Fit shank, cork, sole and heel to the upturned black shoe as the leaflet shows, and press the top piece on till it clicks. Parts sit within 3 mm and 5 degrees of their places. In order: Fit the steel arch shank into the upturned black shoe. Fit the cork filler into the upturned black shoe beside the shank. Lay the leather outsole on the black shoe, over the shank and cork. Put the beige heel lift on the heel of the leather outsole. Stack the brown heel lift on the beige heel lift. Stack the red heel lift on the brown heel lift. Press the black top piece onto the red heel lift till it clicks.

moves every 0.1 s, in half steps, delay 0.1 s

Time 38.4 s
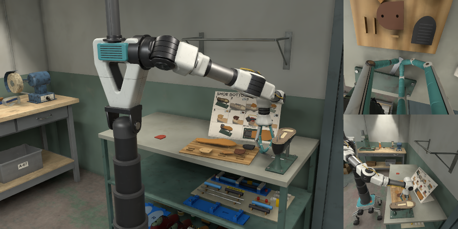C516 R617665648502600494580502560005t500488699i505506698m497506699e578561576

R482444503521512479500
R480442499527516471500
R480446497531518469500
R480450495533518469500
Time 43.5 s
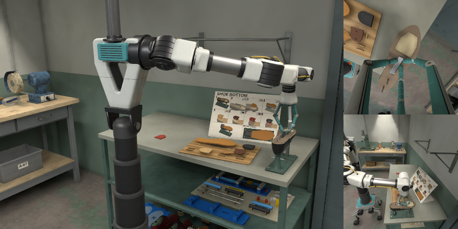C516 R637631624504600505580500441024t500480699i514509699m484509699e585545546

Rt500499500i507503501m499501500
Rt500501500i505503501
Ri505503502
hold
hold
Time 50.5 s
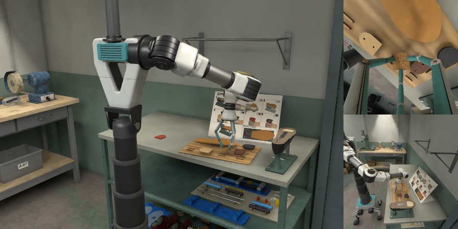C516 R570660656493599486597503475042t500475699i525514699m476514699e576565579

R517438483533510475500
R519440481535512471500
R521448483537512471500
R523452485537512471500
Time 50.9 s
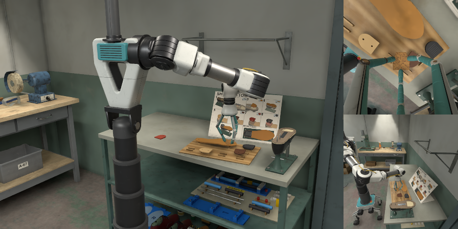C516 R574651654507600504595495469042t500475699i525514699m476514699e581559563

R523458485537514471500
R525460483537514471500
R527460483537514471500
R531460481537514471500
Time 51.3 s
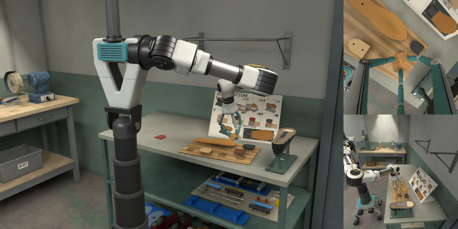C516 R580643653525594525591487460042t500475699i525514699m476514699e583554550

R539458481537516473500
R549454480537522477500
R571444477528528487500
R593436473522536497500
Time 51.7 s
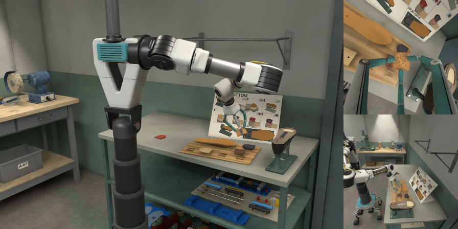C516 R589636651541582540583484447042t500475699i525514699m476514699e583549539

R611432472518540503500
R617438470514542507500
R613446472507540514500
R603456476497534522500
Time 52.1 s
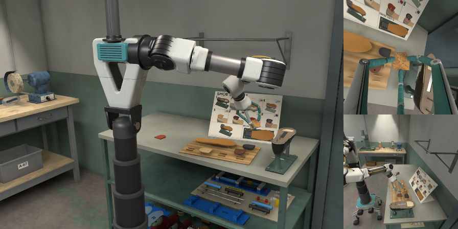C516 R608625647549579538569492428042t500475699i525514699m476514699e584542534

R591468479489528530500
R577476487483524535500
R566482488479520539500
R562486490479518539500
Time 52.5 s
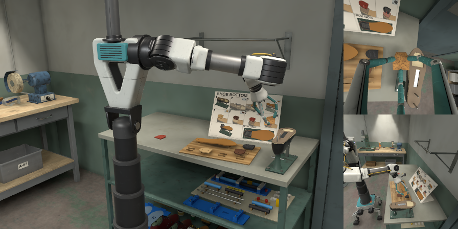C516 R623621642539589524557498418042t500475699i525514699m476514699e585542539

R560490490477516539500
R560496490477516539500
R560502490477516539500
R560510490477514539500
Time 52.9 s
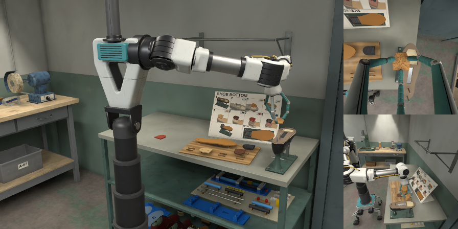C516 R633620640519598508549498413042t500475699i525514699m476514699e585546554

R556518490479512533500
R548524492481512529500
R536528491485510521500
R520528491489508514500
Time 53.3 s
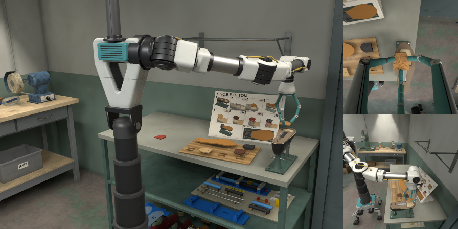C516 R642624638498600496543497410042t500475699i525514699m476514699e583545577

R508522492
R500510492496502500500
R496502494
hold
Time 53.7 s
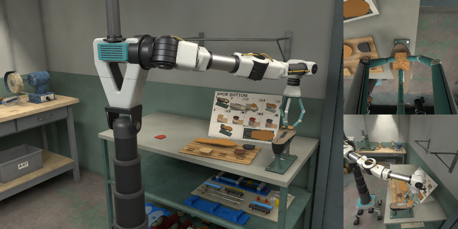C516 R644628637493599492541496409042t500475699i525514699m476514699e581544584

hold
hold
hold
R492494496
R492494494
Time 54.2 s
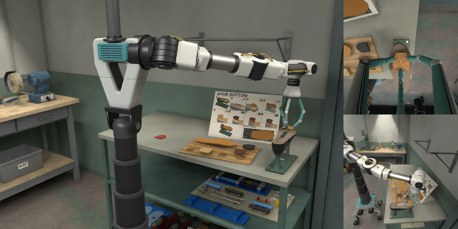C516 R644628637493599492541495409042t500475699i525514699m476514699e581544584

hold
hold
hold
hold
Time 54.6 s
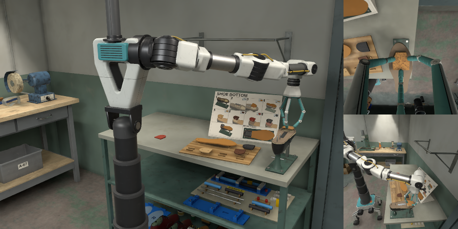C516 R644628637493599492540495409042t500475699i525514699m476514699e581545583

R492498500
R492500500
R492504500
R492506500
R492510498
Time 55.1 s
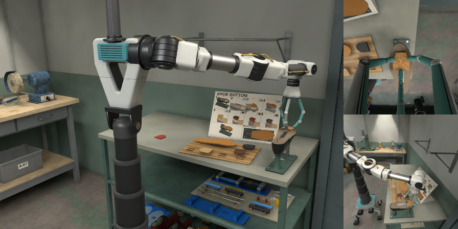C516 R644629637493599492541495409042t500475699i525514699m476514699e581545583

R492510496
R494510496500500500500
R494506496
hold
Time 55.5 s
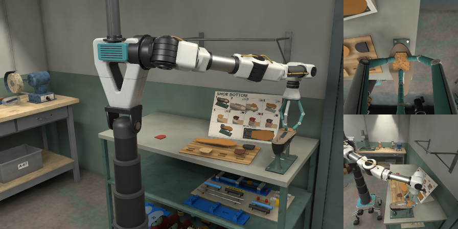C516 R644632637493599492541495409042t500475699i525514699m476514699e581546584

hold
hold
Rt500509497m514492496
Rt500503499i493496498m507496498
Rt500493500i502501500m498501499
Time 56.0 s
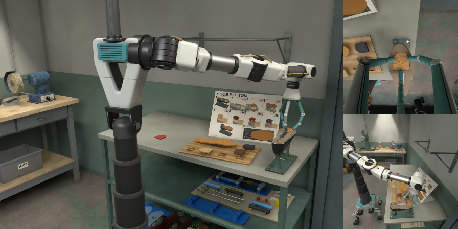C516 R644632637493599492541495409042t500475699i525514699m476514699e581546584

Rt500489501i507504501m493504500
Rt500489501i508504501m492505501
Rt500491501i509505501
Rt500494500i509505501m498501500
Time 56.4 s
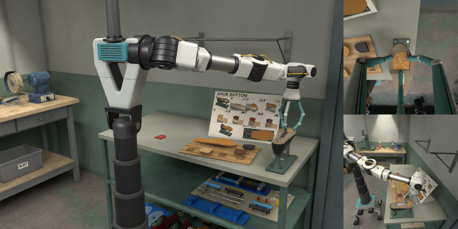C516 R644631637493599492541495409055t500464699i526515699m469518700e581546584

Rt500496501i509505501
Rt500498501i510506502
Rt500499500i509505501
Rt500506499i499499500m507496499
Rt500511497i492495498m513493497
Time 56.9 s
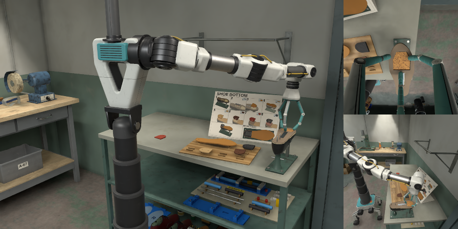C516 R643632637493599492541495409059t500460700i527516699m469518699e581546584

R496496498t500513497i488493497m516491496
Rt500502500i506504501m495503501
Rt500501501i510506502m489506503
R490486498t500494501i516509502m484509503
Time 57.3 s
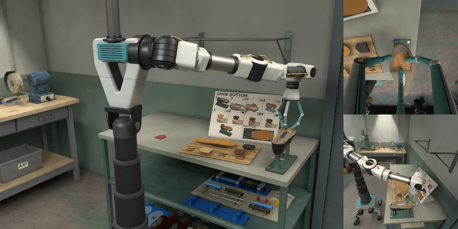C516 R643632638493599492541495409049t500464699i524514698m476514698e581546584

R480480505500500498500t500489501i516509501m486508501
R463476515504504492500t500485500i518510501m486508500
R447476522509508484500t500491500i510506500m491505500
R435480526515512477500i503502500
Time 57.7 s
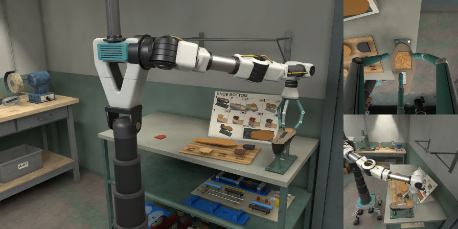C516 R641629639495600493540495408086t500450700i544525700m458524700e583547576

R427486527521516471500
R425492529525518469500
R425496529529518469500
R427500529531518471500
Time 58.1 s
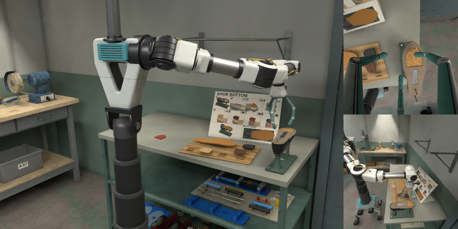C516 R631628644513599504530500405089t500449700i545526700m456525700e585549558

R431502527533518473500
R433506528535518473500
R433508528537520475500
R433510528537520477500
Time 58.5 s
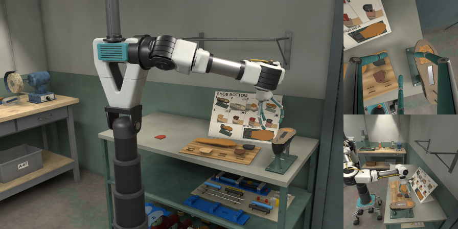C516 R621628650531593521521514403089t500449700i544526700m456525700e584549547

R433512528539520481500
R431512529540520487500
R427514533540522495500
R423516537538526503500
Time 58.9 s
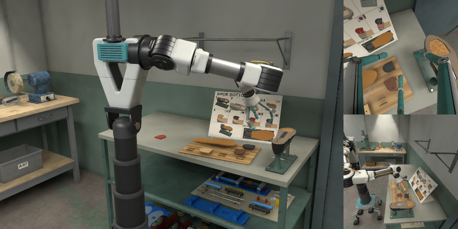C516 R611630656543582536512534407089t500449700i544526700m456525700e583551542

R418518543534528513500
R416520545529530521500e491538526
R416522547527530525500e491538532
R416522545525530527500
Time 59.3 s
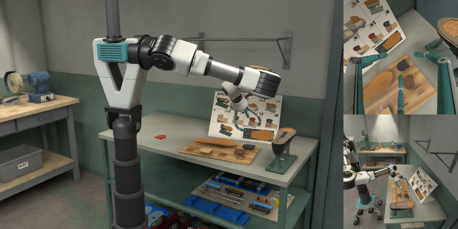C516 R597633664544578545494552415089t500449700i544526700m456525700e581558547

R418524545525528529500
R418522545523528529500
R418524545523530531500
R418524545521530531500
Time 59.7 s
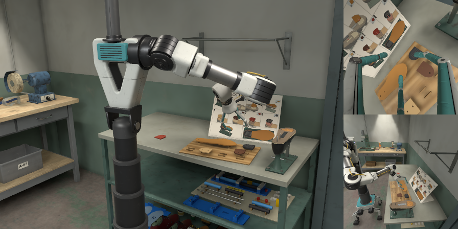C516 R583638672538578549470560426089t500449700i544526700m456525700e578566553

R420524545517528535500
R422522545513526536500
R424522547507526538500
R422524547503526538500
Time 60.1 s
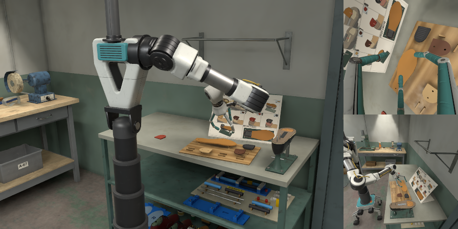C516 R569642680530581550446558439089t500449700i544526700m456525700e574575560

R420524549497526538500
R414526551493528538500e463538575
R410526557489528536500
R408528559487528532500
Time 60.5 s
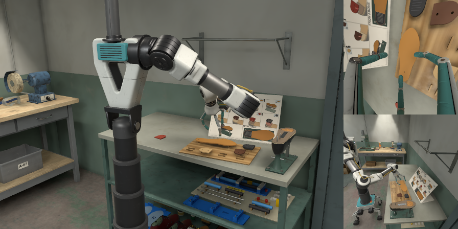C516 R555647688519588544426542448089t500449700i544526700m456525700e567582573

R412526555487524524500
R424524545489520516500
R443520532494512510500
R463518519
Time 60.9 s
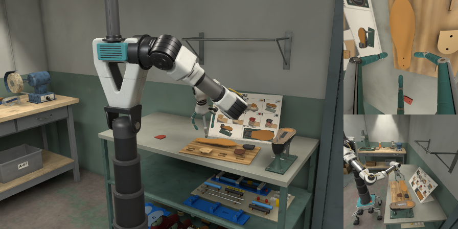C516 R541653696512593535414528457089t500449700i544526700m456525700e558587586

R480510507500502502500
hold
hold
hold
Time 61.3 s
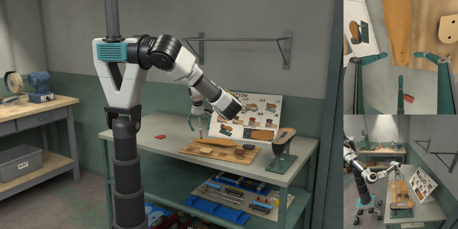C516 R537655698511593535413526458089t500449700i544526700m456525700e557588588

R498498500
hold
R500500502498500500500t500504500i496498500m504498500
R502506506490500504500i495497500m505497500
R504512512480500507500t500501500i499500500m501500500
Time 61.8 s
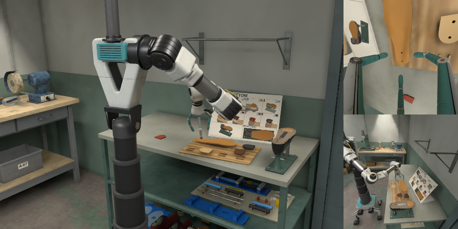C516 R538655698511594533413525458083t500452700i541524700m459524700e557588589

R505518516470500511500t500502500i498499500m502499500
R505520520464500513500t500501500i499500500m500500499
R505524520460500513500i499499500m500499500
R503526518462500511500
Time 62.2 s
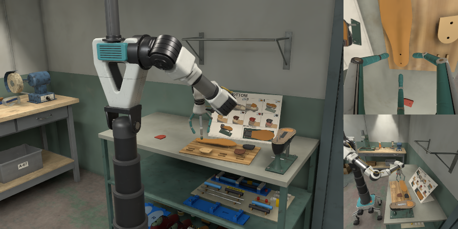C516 R539660700504599514412510454080t500453700i540524700m460523699e552584602

R503530516472500509500
R502532512482500505500
R502528506
R500520502
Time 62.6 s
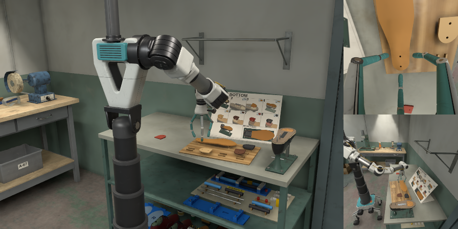C516 R539665702500600500411500454081t500453700i540523700m459523700e545581613

hold
hold
hold
R498498500t500504500i496498500m504498500
Rt500505500m505498500
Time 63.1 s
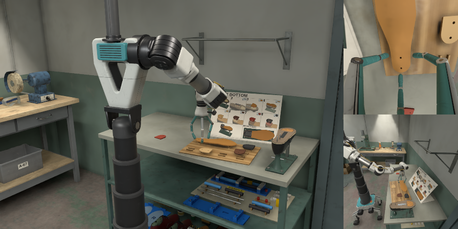C516 R539667702500600500411500454081t500453700i540523700m459523700e545581613

Rt500505500i496498500
Rt500505500i496497500m505498500
Rt500505500i496497500m504497500
Rt500505500i496497500m504497500
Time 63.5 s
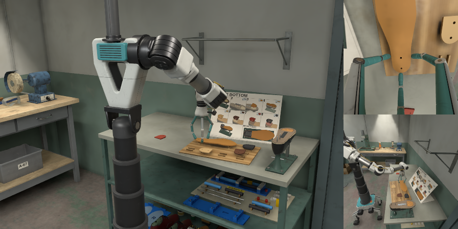C516 R539667702500600500411500454068t500460700i535520700m465520700e545581613

Rt500501500i499500500m501500500
Rt500505499i493496499m507497499
Rt500507498i490494498m510495498
Rt500508498i490494498m510494498
Rt500507499i490494498m509495498
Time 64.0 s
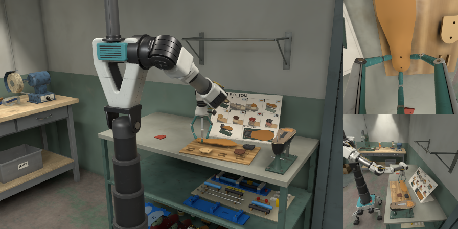C516 R539666702500600500411500454056t500466699i531518699m471517699e545581613

Rt500507499i490494498m509495498
R498498498t500509499i488493498m510494498
R498492498t500510498i487492497m512493497
R498478498t500511498i485491497m513492497
R498454500t500512498i484490497m513492497
R498442500i484489496m514491497
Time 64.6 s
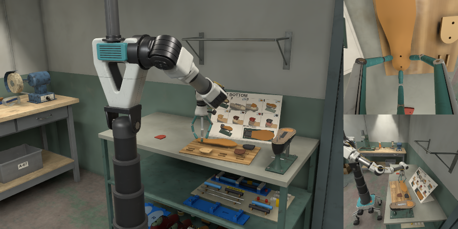C516 R539665702500600500411500454054t500467699i529519699m473516698e546580613

R496454500
R498474498
hold
hold
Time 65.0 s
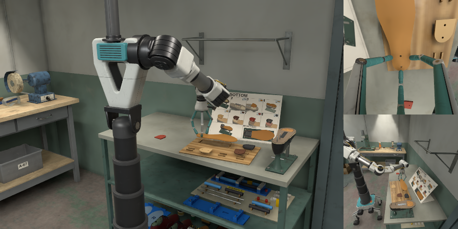C516 R539658702500600500411500454054t500466699i530519699m473516699e547579612

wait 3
R498498500
R500500500
hold
hold
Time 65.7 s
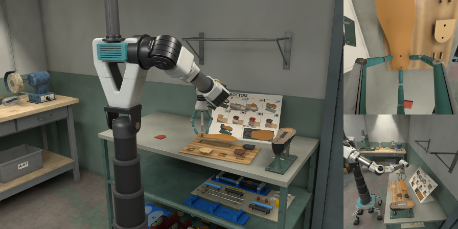C516 R540659702500600500411500454054t500466699i530519699m473516699e547579613

hold
R498480498
R502462494502500498500
R513438478510494494500
R523426461520488491500
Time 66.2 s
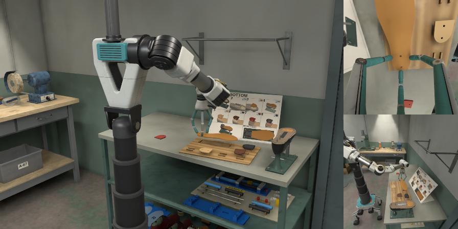C516 R540655702500600501411501454054t500466699i530519699m473516699e550578611

R536426441529482485500
R541432431535480481500
R543446428535478477500e569504364
R543454428535478473500
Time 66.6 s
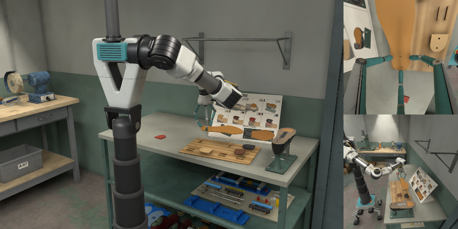C516 R547643694508598519417517447054t500466699i529519699m473516699e564579590

R541462429531476471500
R543464430529476467500
R543468430525476465500
R545470428521476463500
